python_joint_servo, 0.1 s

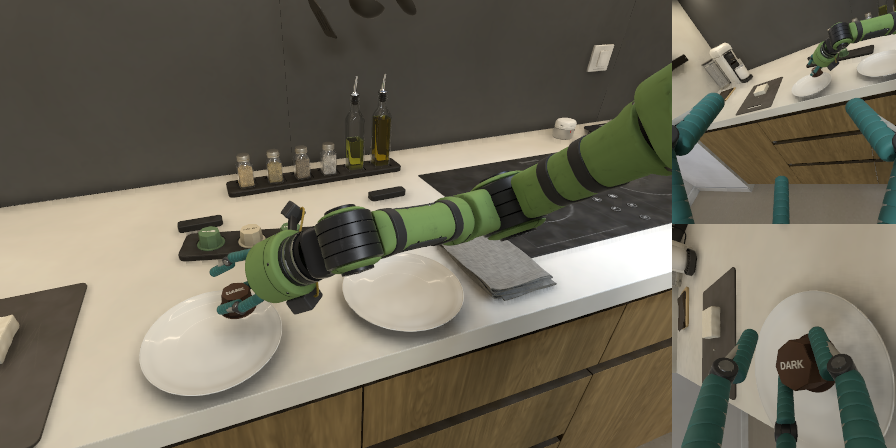R joints 0 45 -4 111 -2 -75 -87, 504 -491 80, 59 -57 -58, -81 -42 -41, 49. L joints 10 39 3 124 -70 64 -41, 422 111 294, 26 -96 -8, -96 -27 5, 102. Torso joints 839. Camera 494 -25 448, -27 -81 -51, -95 32 -2
right.servo_j([0.002, 0.780, -0.061, 1.937, -0.035, -1.310, -1.526])
right.gripper.move(0.049)
left.servo_j([0.176, 0.672, 0.055, 2.167, -1.227, 1.114, -0.717])
left.gripper.move(0.102)
torso.move(0.839)

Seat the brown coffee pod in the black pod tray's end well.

right.servo_j([-0.177, 0.820, 0.128, 2.007, -0.011, -1.352, -1.477])
right.gripper.move(0.039)
left.servo_j([0.177, 0.673, 0.055, 2.168, -1.228, 1.113, -0.715])
